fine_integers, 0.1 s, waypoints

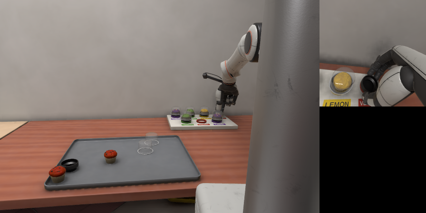R 961 -48 847, 10 11 -99, 94 -34 6, 44, tips 22 33 177, 34 100 178, 9 98 178, -14 60 82, -31 58 74. Base. Camera -215 249 1143, 97 2 -22, 3 -100 0
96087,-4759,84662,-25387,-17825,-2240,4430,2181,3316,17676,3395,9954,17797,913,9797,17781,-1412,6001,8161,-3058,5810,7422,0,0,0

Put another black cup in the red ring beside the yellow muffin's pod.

96058,-4751,84568,-25389,-17828,-2233,4577,2175,3166,17673,3403,10101,17794,913,9944,17779,-1428,6035,8132,-2943,5729,7494,-27,38,0
